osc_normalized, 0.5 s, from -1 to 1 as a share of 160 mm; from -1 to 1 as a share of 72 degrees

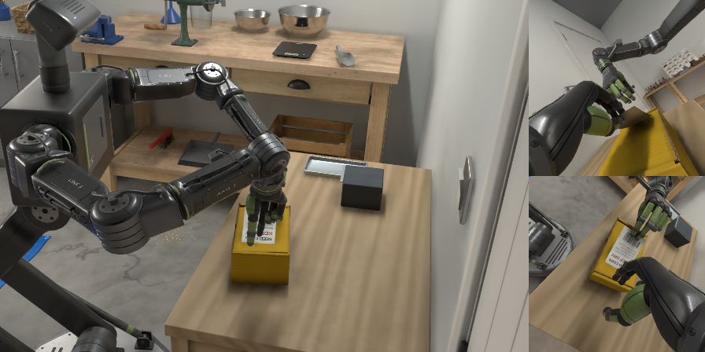R 497 -236 157, -12 -25 -96, 11 96 -26, 52, tips 15 13 124, 24 80 125, 6 80 125, -10 40 66, -21 39 60. L 507 -62 137, 0 -83 -56, 0 56 -83, 0, tips 15 -42 124, 24 -54 125, 6 -54 125, -10 -41 61, -21 -40 55. Base. Camera 552 -1324 871, -3 88 -47, 100 5 3

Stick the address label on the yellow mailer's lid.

[0.035, 0.439, -0.195, 0.002, 0.000, 0.007, -0.09, 0.000, 0.000, 0.000, 0.000, 0.000, 0.000, 0.000, 0.000, 0.000, 0.000, 0.000, 0.000, 0.000, 0.000, 0.000, 0.003, 0.093, -0.185, -0.002, 0.000, -0.002, 1.00, 0.000, 0.000, 0.000, 0.000, 0.000, 0.000, 0.000, 0.000, 0.000, 0.000, 0.000, 0.000, 0.000, 0.000, 0.000, 0.000, 0.000, 0.000]
